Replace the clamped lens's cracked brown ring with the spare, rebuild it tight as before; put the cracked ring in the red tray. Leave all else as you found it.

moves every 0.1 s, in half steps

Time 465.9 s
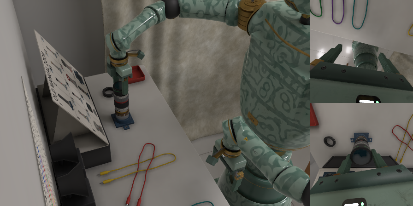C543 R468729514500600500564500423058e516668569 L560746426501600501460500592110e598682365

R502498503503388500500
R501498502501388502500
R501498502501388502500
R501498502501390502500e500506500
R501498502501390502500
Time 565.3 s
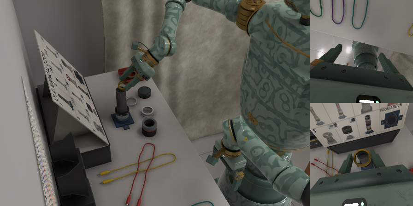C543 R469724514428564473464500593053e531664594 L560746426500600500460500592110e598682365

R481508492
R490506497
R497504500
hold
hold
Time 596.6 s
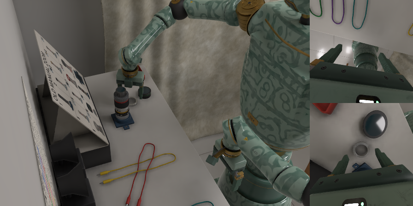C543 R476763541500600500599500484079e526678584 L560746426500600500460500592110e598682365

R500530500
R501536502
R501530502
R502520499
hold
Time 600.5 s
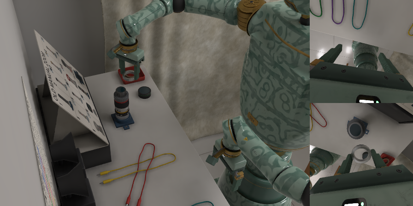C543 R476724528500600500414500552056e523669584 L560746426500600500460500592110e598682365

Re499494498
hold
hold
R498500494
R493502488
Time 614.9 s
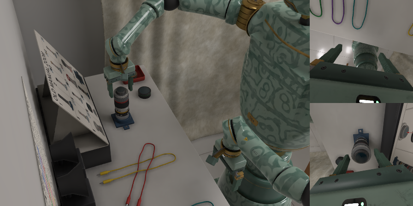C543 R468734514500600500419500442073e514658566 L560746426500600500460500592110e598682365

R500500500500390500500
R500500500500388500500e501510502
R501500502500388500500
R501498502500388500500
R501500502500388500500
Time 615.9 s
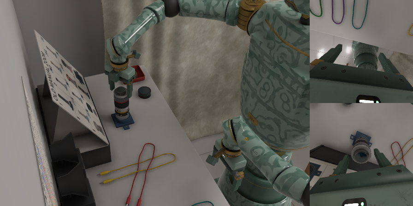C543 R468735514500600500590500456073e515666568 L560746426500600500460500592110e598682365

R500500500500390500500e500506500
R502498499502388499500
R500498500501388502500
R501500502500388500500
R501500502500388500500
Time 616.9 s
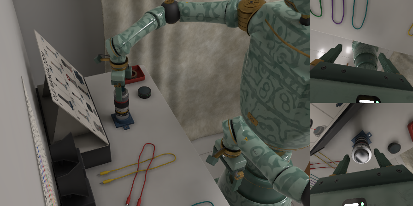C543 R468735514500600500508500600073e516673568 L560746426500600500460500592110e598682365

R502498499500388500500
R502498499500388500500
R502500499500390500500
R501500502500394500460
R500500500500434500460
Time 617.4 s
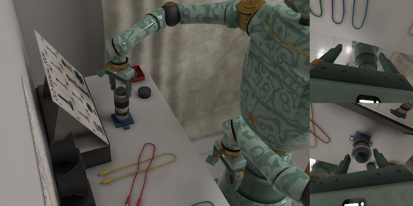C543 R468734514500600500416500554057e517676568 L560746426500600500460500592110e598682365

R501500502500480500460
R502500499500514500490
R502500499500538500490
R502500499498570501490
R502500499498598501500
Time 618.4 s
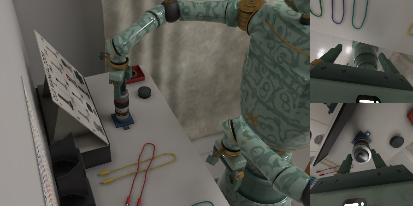C543 R468734514500600500536500593056e516672568 L560746426501600500460500592110e598682365

R502500499499612498500
R502500499498614501500
R502500499498612501500
R502500499500610500500e497482500
R502500499500612500500
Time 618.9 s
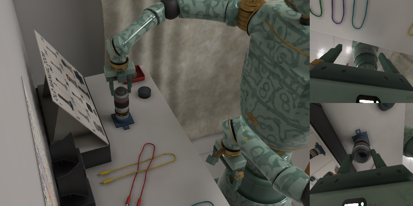C543 R468735514500600500599500517056e515668568 L560746426500600500460500592110e598682365

R502500499500612500500
R502500499498610501500
R502500499498612501500
R502500499500612500500
R502500499500612500500
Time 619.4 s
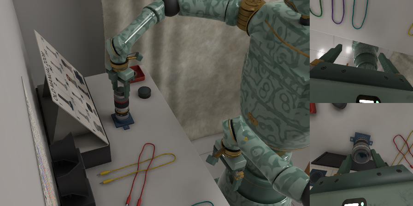C543 R468735514500600500565500424056e515665568 L560746426500600500460500592110e598682365

R502500499500612500500e498482494
R502500499500612500500
R502500499500610500500
R502500499500612500500
R502500499500612500500
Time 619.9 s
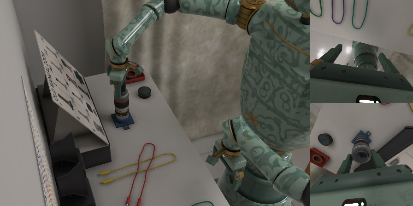C543 R468735514500600500469500405056e515661567 L560746426501600500460500592110e598682365

R502500499500612500500
R502500499500612500500e497478492
R502500499500612500500
R502500499500604500500
R502500499500566500500
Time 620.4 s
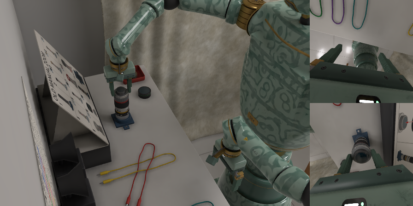C543 R468735514501600500406501466056e514657565 L560746426501600500460500592110e598682365

R502500499500524500500
hold
hold
R502500499500482500517
R502500499500460500500
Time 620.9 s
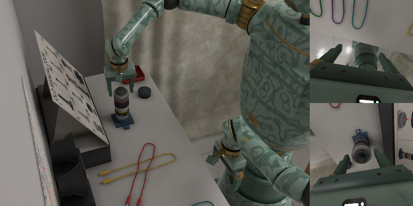C543 R468735514501600500404501472073e514657565 L560746426500600500460500592110e598682365

R500498500500430500500
R500498503500406500500
R500498503500396500500
R500500500500392500500
R500500500500392500500
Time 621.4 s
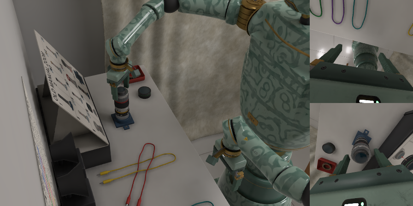C543 R468735514500600501464501407073e514660566 L560746426500600500460500592110e598682365

R500500500500392500500
R501498502500392500500e501508504
R501498502500392500500
R502500499500394500500
R502500499500394500500
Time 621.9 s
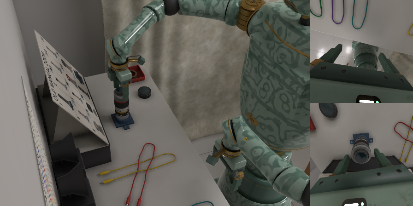C543 R468735514500600500558500418073e515664568 L560746426500600500460500592110e598682365

R500498500500394500500
R501498502502394499500
R500500500500394500500
R500500500500392500500
R501500502501394502500e501506502
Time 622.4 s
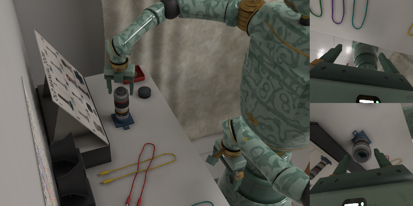C543 R468735514500600500600500503073e515668568 L560746426500600500460500592110e598682365

R500500500500394500500
R502498499500394500500
R503500500500394500500
R501498502500392500500
R500500500500400500460
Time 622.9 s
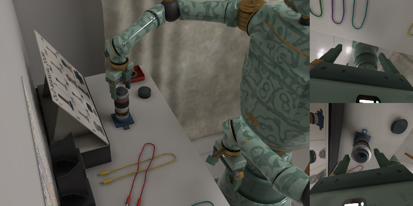C543 R468735514500600500553500585073e516671568 L560746426501600500460500592110e598682365

R500500500500438500460
R500500500500480500460
R502500499500512500490
R502500499500532500490
R502500499500558500490
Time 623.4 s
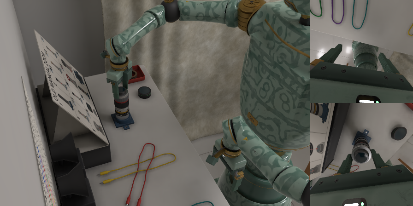C543 R468735514500600500551500586056e516672568 L560746426500600500460500592110e598682365

R502500499500580500500
R502500499500590500500e497482500
R502500499501592502500
R502500499501590502500
R502500499498592501500
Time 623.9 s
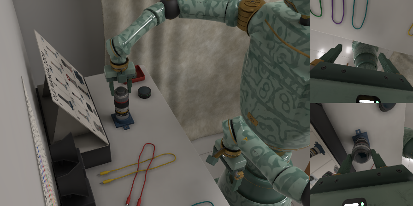C543 R468735514500600501598500521056e515668568 L560746426501600500460500592110e598682365

R502500499498592501500
R502500499498586501500
R502500499498554501500
hold
hold
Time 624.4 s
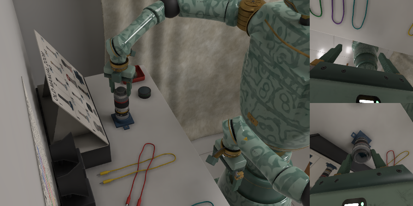C543 R468735514500600500596500472056e515667568 L560746426500600500460500592110e598682365

hold
R502500499500522500500
R502500499500546500500
R502500499500556500500
R502500499500556500500
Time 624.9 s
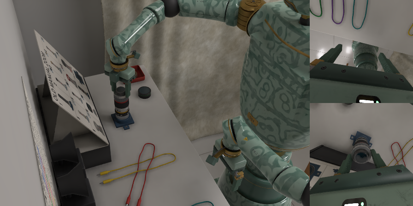C543 R468735514500600500585500447056e515666568 L560746426500600500460500592110e598682365

R502500499500556500500
R502500499500556500500
R502500499500556500500
R502500499500556500500e498486497
R502500499500558500500
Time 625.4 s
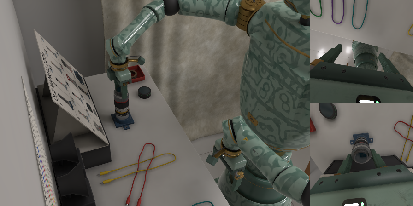C543 R468735514500600500543500410056e515664567 L560746426500600500460500592110e598682365

R502500499500554500500
R502500499500542500500
R502500499500528500500
R502500499500522500500
R502500499500520500500
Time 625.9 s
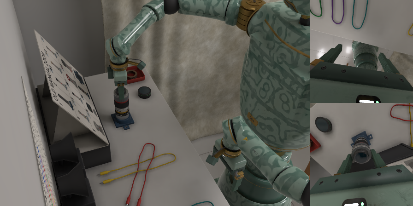C543 R468735514500600500513500401056e515663567 L560746426500600500460500592110e598682365

R500498500500500500500
hold
hold
R500498500500496500500
hold
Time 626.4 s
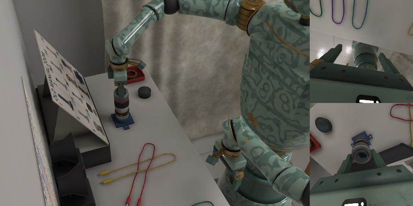C543 R468735514500600500514500401056e515663567 L560746426500600500460500592110e598682365

hold
R500498500500504500500
R500498500500512500500
R500498500498518501500
R500498500498520501500
R500498500500516500500
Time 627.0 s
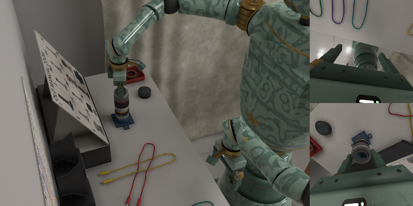C543 R468735514500600500505500400056e515662567 L560746426500600500460500592110e598682365

hold
hold
R500498500500502500524
hold
hold
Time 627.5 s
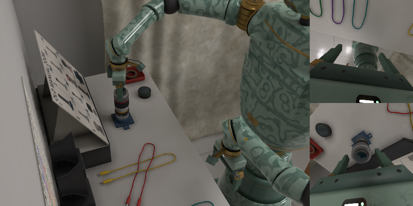C543 R468735514500600500502500400080e515662567 L560746426500600500460500592110e598682365

hold
hold
R503492500
R503482500
R514468505498490501500
R528460511500474500500
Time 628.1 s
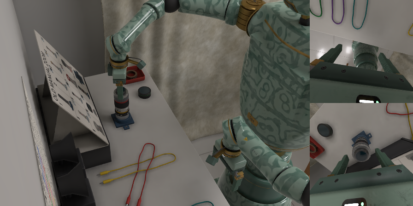C543 R469731514500600500505500400080e515661569 L560746426501600501460500592110e598682365

R545472526500450500500
R557498542500428500500
R558526559502414499500
R553546573502406499500
R548556576502406499500
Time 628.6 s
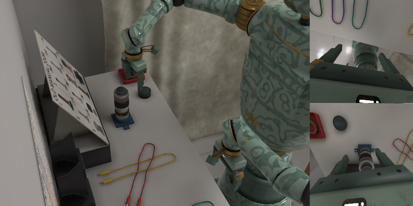C543 R482733527499600500564500424080e524663585 L560746426500600501460500592110e598682365

R547558578499406498500
R541558577500406500500
R534560577500406500500
R523564573502408499500
R508566567502414499500
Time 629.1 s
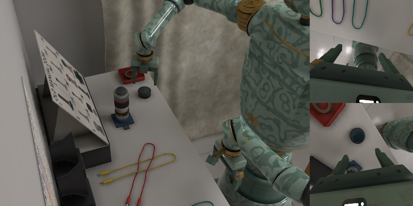C543 R491749547500600500600500498080e536668598 L560746426500600501460500592110e598682365

R500556553500430500500e513506510
R495538536500450500500e506502505
R496518521501472502500e501500502
hold
hold
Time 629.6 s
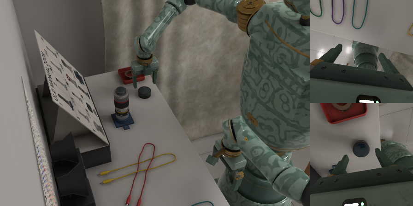C543 R491758555500600500593500537080e537669599 L560746426500600500460500592110e598682365

hold
R502508499
R500516497
R499528498
R500538500
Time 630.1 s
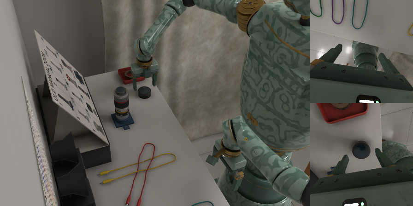C543 R491763555500600500593500537080e536670598 L560746426500600500460500592110e598682365

R502540499
R500536500
R500526500
R500514500
R500506500
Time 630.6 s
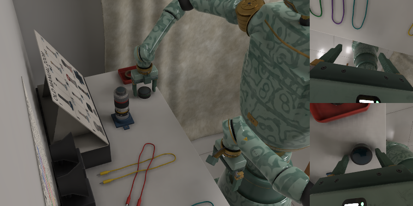C543 R491770555500600500593500537080e534674596 L560746426500600500460500592110e598682365

hold
hold
R503498500500500500460
R503498500500500500460
R500500500500500500460
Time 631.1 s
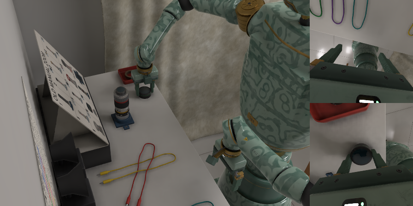C543 R491770555500600500593500537058e534674596 L560746426500600500460500592110e598682365

R500500500500500500490
R500500500500500500490
R500500500500500500490
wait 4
R500490500
R499476498500496500500
R496456491500478500500
R491440482500456500500
